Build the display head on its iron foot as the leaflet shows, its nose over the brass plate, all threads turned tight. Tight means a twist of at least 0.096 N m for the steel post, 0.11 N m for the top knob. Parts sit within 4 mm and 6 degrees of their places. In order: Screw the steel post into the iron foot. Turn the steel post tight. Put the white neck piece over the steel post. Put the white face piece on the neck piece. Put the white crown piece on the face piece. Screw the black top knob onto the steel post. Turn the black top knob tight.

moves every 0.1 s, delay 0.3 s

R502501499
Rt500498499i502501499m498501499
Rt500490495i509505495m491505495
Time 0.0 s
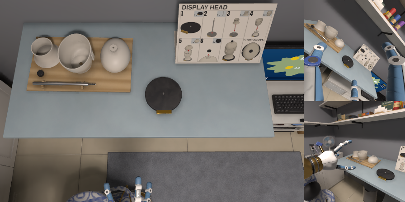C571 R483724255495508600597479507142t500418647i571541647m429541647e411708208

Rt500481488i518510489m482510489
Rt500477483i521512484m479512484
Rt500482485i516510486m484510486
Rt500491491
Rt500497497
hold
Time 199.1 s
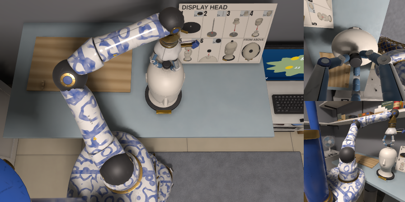C571 R513723363500600500458500409035t500477646i528507646m483517646e441679328

Rt500499500
hold
hold
R500499500i499501500
R500491500e504491494
R499482497501500500500e505483486
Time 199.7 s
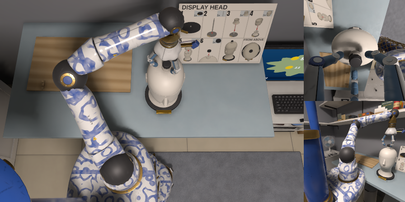C571 R513723363500600500458500409060t500462646i534518646m467519646e441679328

R495474487504500499500e496480477
R489471475507500497500
R482477462511500495500
R477486452514500493500
R477491451514500494500e454506461
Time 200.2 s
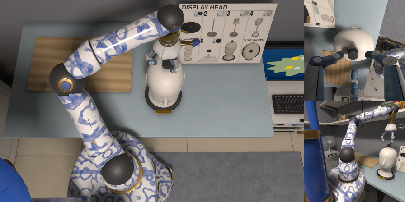C571 R511713358502600506458506410060t500462646i533519646m467519646e439672319

R480493457512500495500e462512471
R486496469508500496500
R490498479505500497500
R495500489502500499500
hold
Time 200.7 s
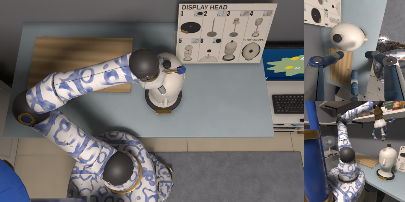C571 R501706336513595529460532414060t500462646i533519646m467519646e417674301

hold
hold
R500501500500500500500
R500501500
hold
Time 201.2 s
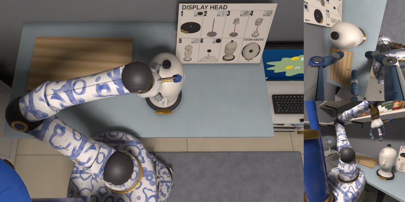C571 R499706333514594531460534415060t500462646i533519646m467519646e415675299

hold
hold
hold
hold
hold
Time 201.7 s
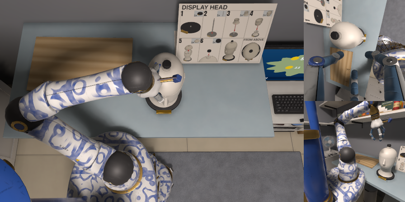C571 R499706333514594531460534415060t500462646i533519646m467519646e415675299

hold
hold
hold
hold
hold
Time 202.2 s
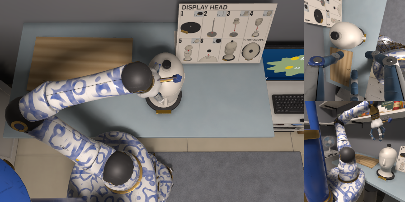C571 R499706333514594531460534415060t500462646i533519646m467519646e415675299

done
